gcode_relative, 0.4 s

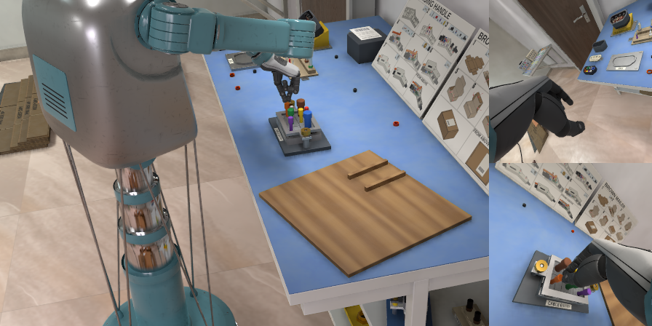R 458 -119 103, 0 0 -100, 66 -75 0, 0, tips 13 41 125, 18 50 125, 6 44 67. L 380 498 247, 0 0 -100, -87 -50 0, 26, tips 15 -18 124, 15 -75 125, 7 -43 74. Base. Camera -668 -1409 949, 51 69 -52, 77 -63 -8

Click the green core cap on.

T1 G91 G1 X-19.4 Y-33.4 Z1.8
T1 M100 (thumb) -0.2 -2.2 1.1
T1 M100 (index) -0.4 2.2 1.3
T1 M100 (middle) 0.0 0.0 5.1
